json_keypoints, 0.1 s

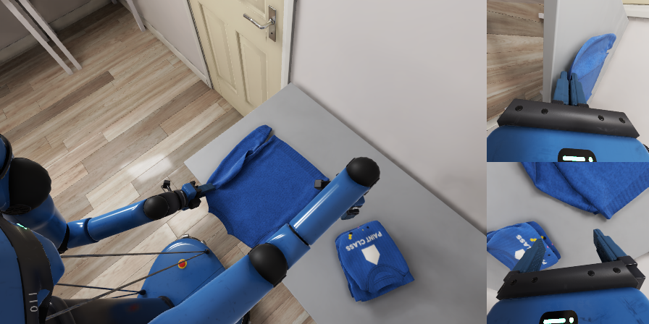R 695 -205 126, 0 0 -100, 55 84 0, 94. L 409 148 28, 79 -1 -62, 62 0 79, 7. Base. Camera 348 -268 985, 21 39 -90, 77 -63 -9
{"right": {"points": [694.9, -205.3, 246.2, 664.1, -252.7, 126.0, 726.3, -157.3, 126.4]}, "left": {"points": [314.9, 149.4, 101.4, 417.7, 148.3, 38.1, 401.2, 148.4, 17.0]}, "base": [0.0, 0.0, 0.000]}

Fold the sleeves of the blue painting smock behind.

{"right": {"points": [695.1, -205.2, 246.2, 664.2, -252.7, 126.1, 726.4, -157.2, 126.4]}, "left": {"points": [317.3, 144.4, 101.0, 419.9, 141.5, 37.4, 403.9, 141.9, 16.9]}, "base": [0.0, 0.0, 0.013]}
